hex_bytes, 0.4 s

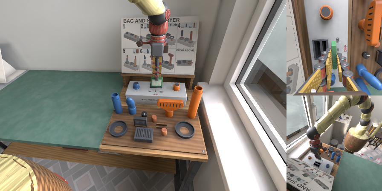R 50 384 588, -1 100 -2, -12 -2 -99, 10. Base. Camera 517, -3 66 75, 100 5 0

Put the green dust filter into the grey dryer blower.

7CB6DD8C9800800800F36800800800
